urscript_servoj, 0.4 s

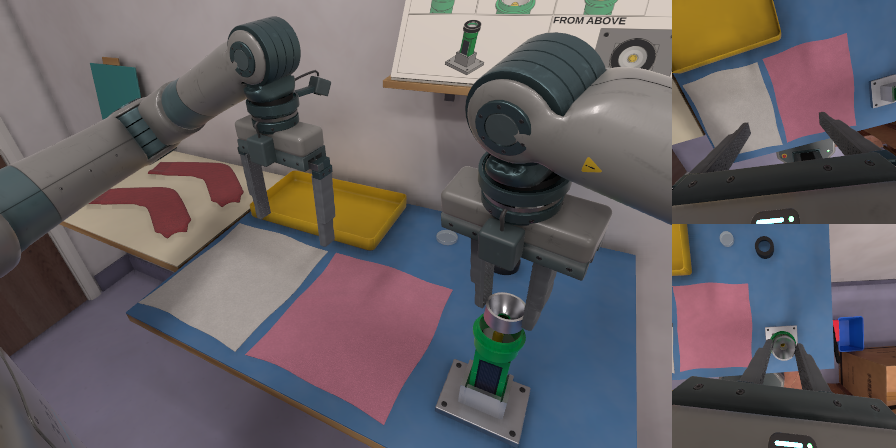R joints 101 50 -79 129 -85 98 -97, 502 -217 201, 22 -1 -97, -6 -100 0, 43. L joints 85 27 -62 115 97 -116 88, 508 121 186, 0 0 -100, 0 -100 0, 128. Torso joints 583. Base. Camera 143 -286 560, 62 53 -58, 61 -79 -8
servoj([1.7696, 0.8764, -1.3869, 2.2582, -1.4810, 1.7080, -1.6890]) # right
rq_move(169) # right
servoj([1.4845, 0.4785, -1.0820, 2.0117, 1.6955, -2.0177, 1.5417]) # left
rq_move(0) # left
set_torso([0.583])
set_base([0.000, 0.000, 0.0000])

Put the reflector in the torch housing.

servoj([1.7652, 0.8741, -1.4123, 2.2691, -1.5002, 1.6871, -1.6786]) # right
rq_move(189) # right
set_base([0.000, 0.000, 0.0002])
